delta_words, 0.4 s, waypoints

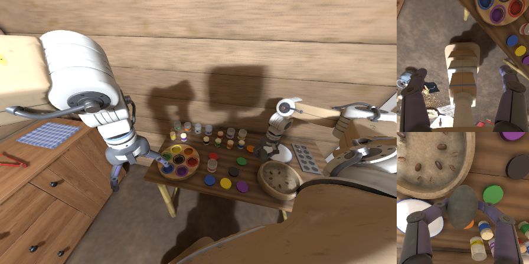R 347 580 446, -1 100 0, -99 -1 13, 35, tips 0 -27 145, 0 25 145. L -165 356 204, 0 100 0, 85 0 53, 126, tips 0 75 146, 0 -74 147. Base. Head -32 42. Camera 677, 0 67 74, 100 0 0

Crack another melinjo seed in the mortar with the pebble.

R right 9 down 66 away 29 ccw 4 close 15t500533486i500456475 L right 0 tipaway 0 B500500500
